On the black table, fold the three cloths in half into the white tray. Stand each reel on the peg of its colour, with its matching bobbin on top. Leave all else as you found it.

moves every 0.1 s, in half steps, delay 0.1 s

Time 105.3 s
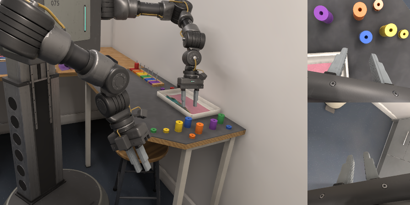C523 R502620405548585477577447464021e434523384 L552619523506597475403500474047e534523596

L542516408498514499500
L535520423501512498500
L526524444501510498500
L513532472
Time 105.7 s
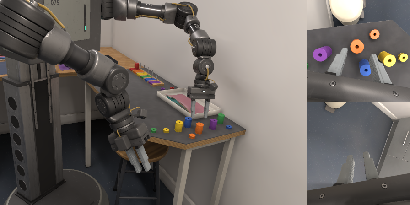C523 R502620405548585477577447464021e434523384 L560623505504597475401500484047e538525575

L504538493
L500544500498500499500
L502542501
L502532501
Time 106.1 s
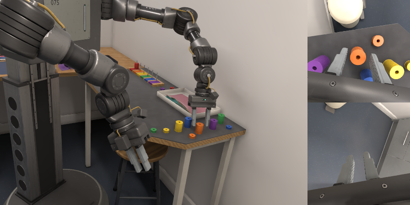C523 R502619405548585477577447464021e434523384 L561632503504597475401500485047e538531569

L499520502
hold
hold
L500500500500500500478
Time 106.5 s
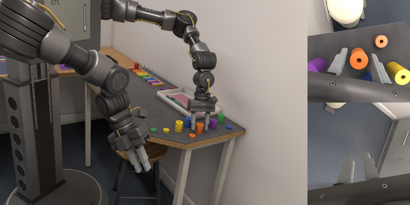C523 R502620405548585477577447464021e434523384 L561636503504597474401500485047e537534569

hold
hold
hold
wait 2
L500488500500500500490
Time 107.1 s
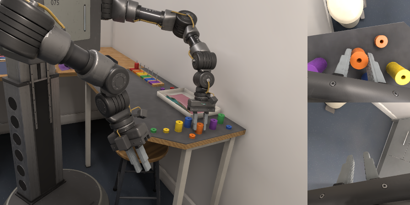C523 R502620405548585477577447464021e434523384 L561636503504597475401500485031e537534568

L500476500
L500458500
L497444503e503456513
L493440512500498500500
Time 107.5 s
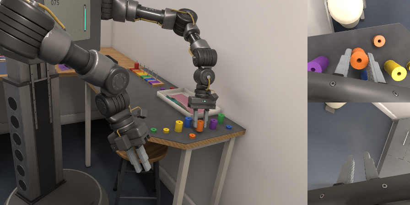C523 R502620405548585477577447464021e434523384 L561631503504597474401500485031e538531570

L487442525500496500500
L477450553500490500500
L468456577500486500500
L460466589500486503500
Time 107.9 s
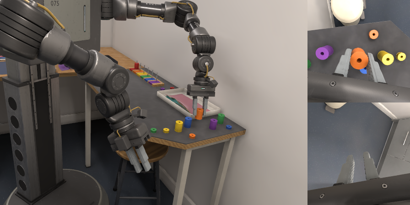C523 R502620405548585477577447464021e434523384 L558619509506597475402501481031e537523579

L458474595500486503500
L459482593500484500500e472488599
L462488590500484500500e469488591
L460492592502484501500
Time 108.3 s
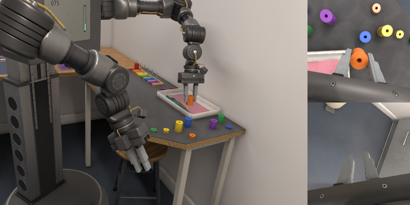C523 R502620405548585477577447464021e434523384 L550613529509596475405501470031e533520601

L459494593502484501500
L461494595500484500500
L459494596500484500500
L459494596502484501500
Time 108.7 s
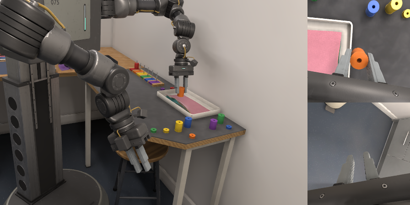C523 R502620405548585477577447464021e434523384 L541611549512596476409501459031e523520621

L459494596502484501500
L459496596499484502500
L461496597500484500500
L461498597500484500500e396532575
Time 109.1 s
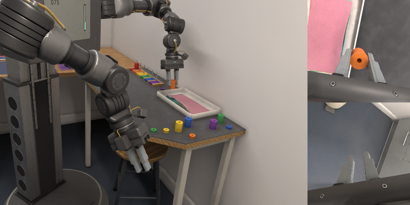C523 R502620405548585477577447464021e434523384 L532610569514596478414500448031e506524640

L462498596502484501500e392538571
L462500596502484501500
L462500596500484500500e385520551
L462500599500484500500e389500540
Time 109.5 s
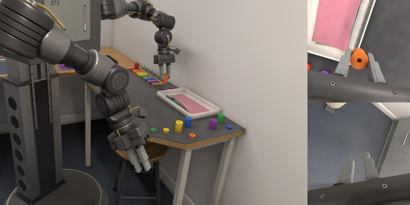C523 R502619405548585477577447464021e434523384 L524609590516596479421500438031e482531656

L466498601502482501500e391490534
L467500600503482500500e393496526
L467500600501484498500e395500517
L467502600500484500500e406488510
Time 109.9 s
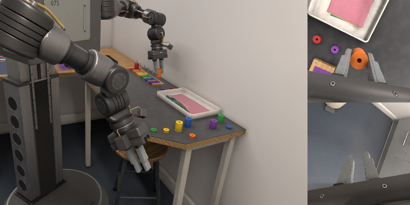C523 R502619405548585477577447464021e434523384 L516609612519597482430500429031e458531663

L467500603500484500500e417474506
L467500603500484500500e423480502
L470498599500482500500
L470500599501482498500
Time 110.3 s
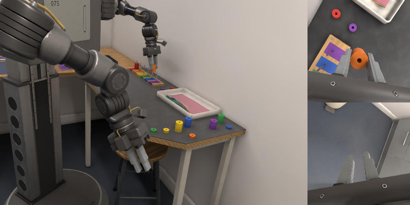C523 R502620405548585477577447464021e434523384 L508609633520597484438500421031e439528664

L468502601503484500500
L470500599502484501500
L471500598500484500500e468494497
L472500596500484500500e475500495
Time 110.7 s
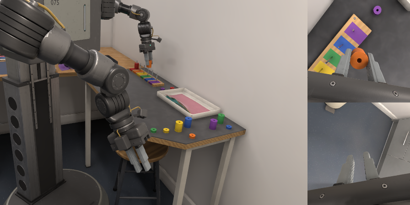C523 R502620405548585477577447464021e434523384 L502609655522597487449500414031e428525663

L473500592500484500500
L474498585503486500500
L475500581503488500500
L478500577502488501500
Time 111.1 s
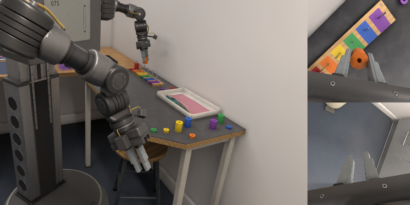C523 R502619405548585477577447464021e434523384 L495609674524596489459500409031e424524662

L480500572500488500500
L481502567500488500500
L483504558500490500500
L486502548502492501500
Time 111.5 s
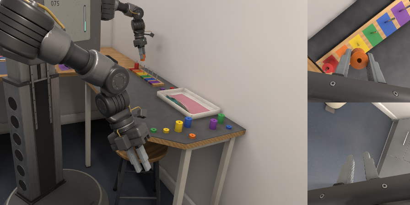C523 R502620405548585477577447464021e434523384 L491610690525596491467500406031e426523663

L489502538503494500500
L492500525
L496500515500498500500
L499500507
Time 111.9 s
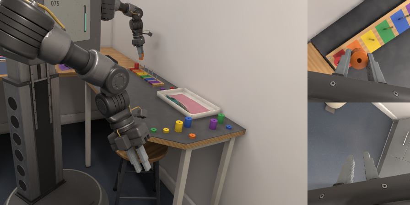C523 R502620405548585477577447464021e434523384 L488610699525597493471501404031e428523663

hold
hold
hold
hold
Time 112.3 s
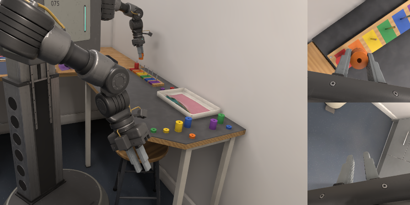C523 R502620405548585477577447464021e434523384 L488610700525597493471500404031e429523663

L498506499
L498514499
L500520500
L500522500
L500520500
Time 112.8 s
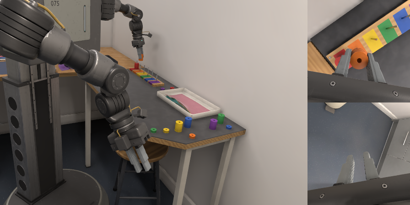C523 R502620405548585477577447464021e434523384 L488613700525597493471500404031e429524663

L500518500
L500516500
L498518499
L498524499
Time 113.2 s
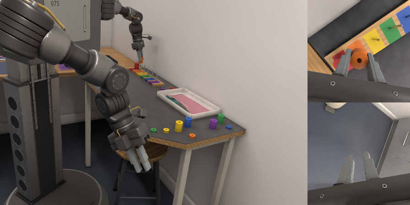C523 R502620405548585477577447464021e434523384 L488617700525597493471500404031e430527663

L500528500
L500534500
L500538500
L500538500
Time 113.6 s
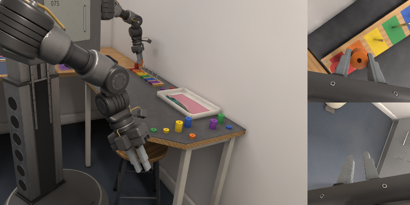C523 R502620405548585477577447464021e434523384 L488623699525597493471500404031e431531663

L499534502
L500524500
L498514499
L498506499
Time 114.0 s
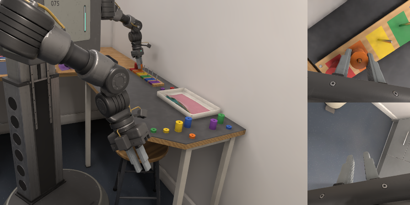C523 R502620405548585477577447464021e434523384 L488630700525597493471500404031e433535663

hold
hold
L500500500500500500510
L500500500500500500509
hold
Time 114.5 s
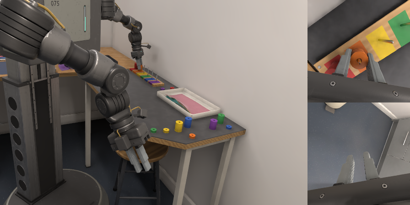C523 R502620405548585477577447464021e434523384 L488631700525597493471500404031e433536663

hold
L500494500
L500488500
L500478500
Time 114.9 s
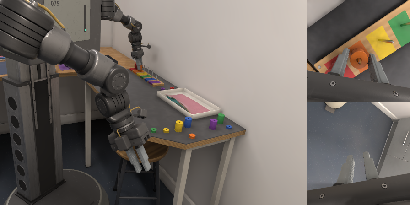C523 R502620405548585477577447464021e434523384 L488631700525597493471500404040e433536663

L498466499
L498456499
L498452499
L500458500
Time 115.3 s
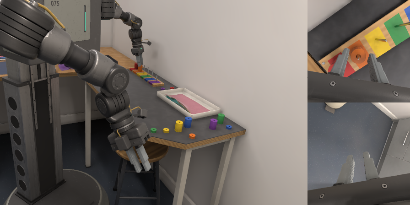C523 R502620405548585477577447464021e434523384 L488624699525597493471500404040e431531663

L500468500
L500480500
hold
L500498500
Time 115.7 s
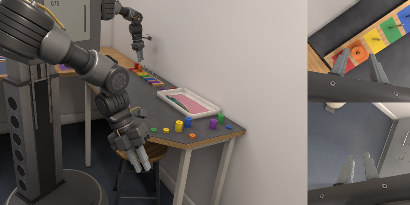C523 R502620405548585477577447464021e434523384 L488617700525597493471500404040e430526663

hold
hold
L503498484500502500500
L505498465500506500503
L508494440500510500500
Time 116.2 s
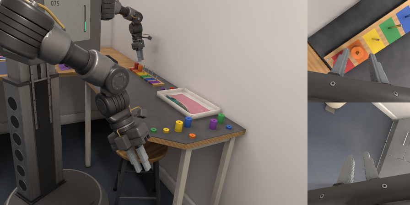C523 R502620405548585477577447464021e434523384 L488617698525597492471500404040e429526663

L512490416500514500507
L516490402500518500500e471504494
L519492396500520500500e478512495
L520494394498520499500e488506498
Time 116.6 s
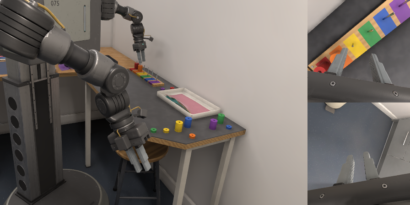C523 R502619405548585477577447464021e434523384 L491615682524597491461501408047e423526662

L519496396498520499500e497504500
L520496397500520500500e509504502
L521498396499520502500e520512504
L521500396497520500500e527510505
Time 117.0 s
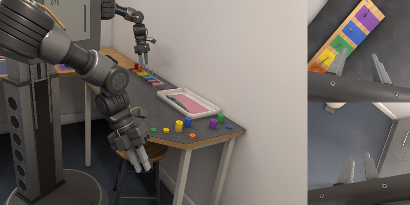C523 R502620405548585477577447464021e434523384 L495614660523597488448501414047e422528662

L522500399498518499500e535508505
L521500396500520500500e549508507
L520502397499520502500
L523502397497520500500
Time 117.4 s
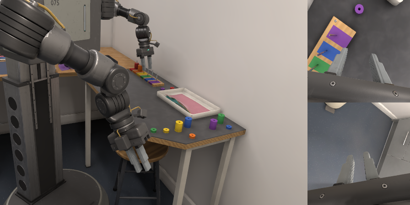C523 R502620405548585477577447464021e434523384 L500614637520597485437501423047e430530663

L523502397498520499500
L521502396500520500500e589510499
L522502399499518502500
L523502397499520502500
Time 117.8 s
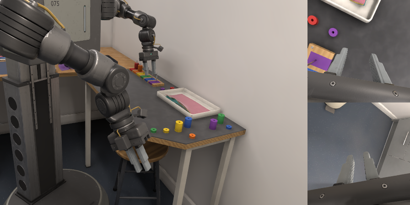C523 R502619405548585477577447464021e434523384 L505615615518597482426501433047e447531664

L523502397500520500500
L524502398500520500500
L524502398500520500500
L526502397500520500500
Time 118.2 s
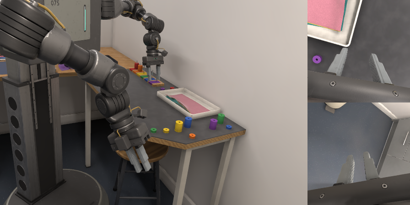C523 R502620405548585477577447464021e434523384 L511615593515597479417501444047e473530659

L527504398497520500500
L527504398497520500500
L526502400500520500500
L528502401500520500500e602484402
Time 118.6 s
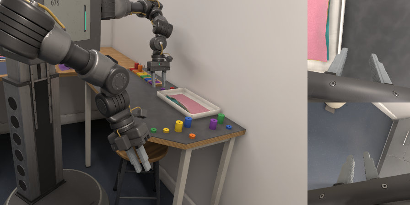C523 R502620405548585477577447464021e434523384 L517616571511597477410500457047e502527644

L529504399500518500500
L532504399500520500500
L530504401500520500500
L530504401498520499500
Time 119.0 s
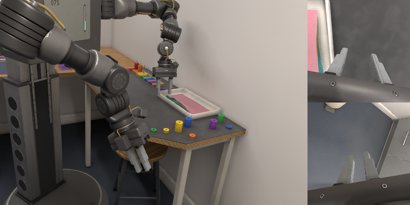C523 R502620405548585477577447464021e434523384 L523617550507597476404500471047e522524622

L530508401498520499500e546498400
L530508401500520500500e540498398
L532508399500520500500e534500399
L532512402498520499500e527502405
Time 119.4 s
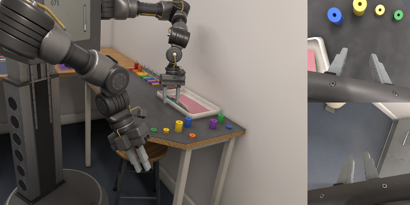C523 R502620405548585477577447464021e434523384 L530619528504597475401500486047e533524600

L532516405498518499500
L525522419500516500500
L518528437500512500500
L512534466498506499500
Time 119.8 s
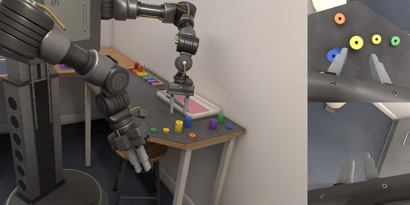C523 R502620405548585477577447464021e434523384 L537622508500597475400500500047e537526580

L505540488498502499500
L500542503
L500540503
L500530500
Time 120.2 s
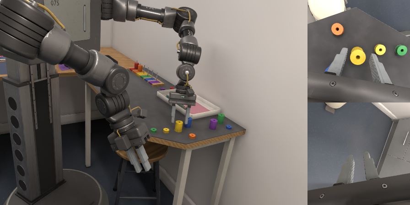C523 R502620405548585477577447464021e434523384 L539631504499597474400500503047e537532574

L500520500
hold
L499502502
hold
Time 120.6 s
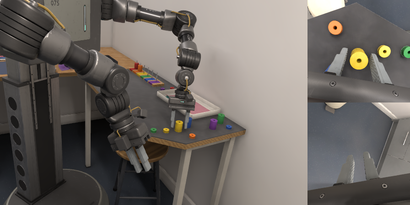C523 R502620405548585477577447464021e434523384 L539636504500597474400500503047e537535574

L500500500500500500478
hold
hold
hold
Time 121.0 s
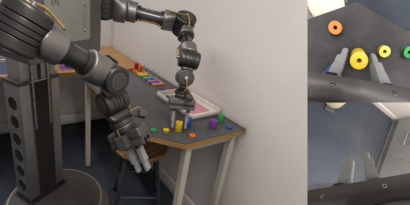C523 R502620405548585477577447464021e434523384 L539636504500597474400500503037e537535574

hold
hold
hold
L500500500500500500490
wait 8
L500490500
L500476500
L498458499e503466503
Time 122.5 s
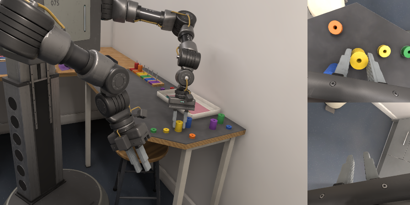C523 R502620405548585477577447464021e434523384 L539635504500597474400500503031e537535574

L497444503
L494438513500498500500
L490442531500494500500
L483448556500488500500
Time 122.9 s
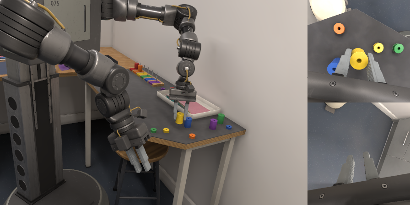C523 R502620405548585477577447464021e434523384 L538624505500597474400501502031e538527577

L476454579502482501500
L470464592502480501500
L469474597500480500500e475484596
L472484596500480500500e469490597
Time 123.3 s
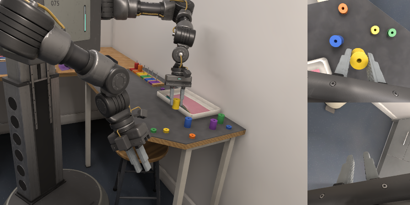C523 R502620405548585477577447464021e434523384 L533614520503597474400501490031e535522593

L472490596500480503500e463498594
L472492596500480503500e454502600
L471492598500480500500e447506599
L471492598500480500500
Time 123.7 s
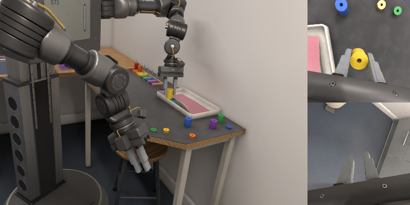C523 R502620405548585477577447464021e434523384 L527611541507597475403500475031e526520615

L472492599502480501500
L473494602502478501500
L473496602500478500500
L473498602501478498500
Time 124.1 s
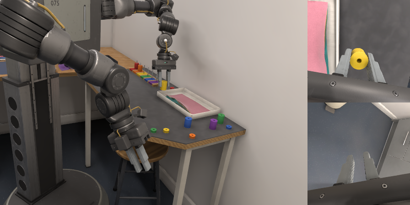C523 R502620405548585477577447464021e434523384 L521610562510597476408500460031e510523636

L474498600501480498500
L474498600500480500500
L475498599502478501500
L476500602502478501500
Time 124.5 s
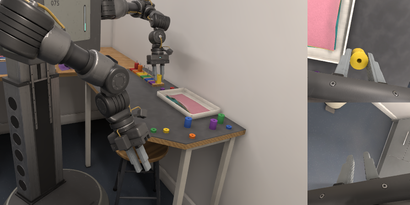C523 R502620405548585477577447464021e434523384 L515609584514596478415500447031e484530655

L478500601500480500500e379494537
L479500604500480500500e379484530
L480500606503478500500e391492519
L481500604501478498500
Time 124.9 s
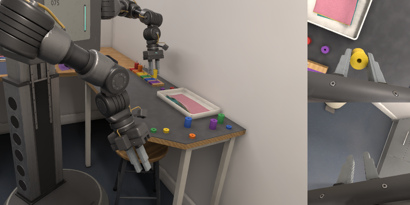C523 R502619405548585477577447464021e434523384 L510609606517596480425500434031e457530663

L481500604500478500500
L480500606502478501500
L481500604503480500500e430500497
L483500602501480498500
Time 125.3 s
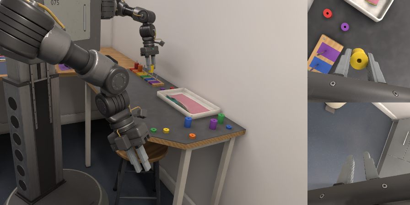C523 R502620405548585477577447464021e434523384 L505609628520597483436500423031e437529664

L483500602500480500500
L483500602502480501500
L484500598501480498500
L486500592501480498500
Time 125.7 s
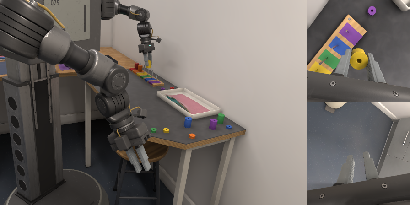C523 R502619405548585477577447464021e434523384 L501609651522597487448500414031e427528663

L485500587502482501500e491498498
L488500581502484501500
L489502576500484500500
L488502571500486500500
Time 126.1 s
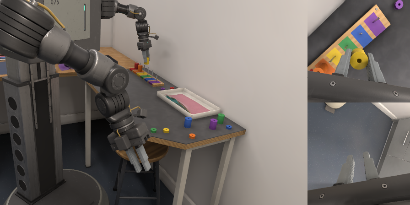C523 R502619405548585477577447464021e434523384 L498609669524597490460500408031e424527662

L490502562503488500500
L492502550503490500500
L494502539500492500500
L497500526500494500500
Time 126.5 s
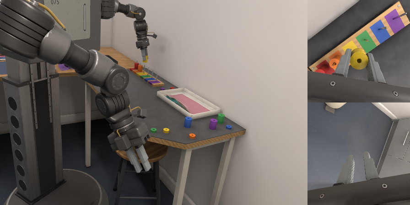C523 R502620405548585477577447464021e434523384 L496610683525597492469500405031e425526663

L499500514
L499500507
hold
hold
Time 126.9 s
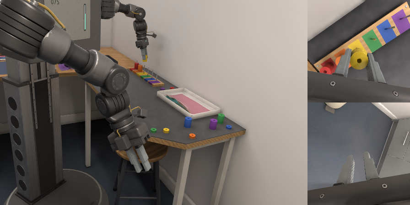C523 R502620405548585477577447464021e434523384 L495610687525597493471500404031e427526663

hold
L500506500
L500514500
L501520498
L501524498
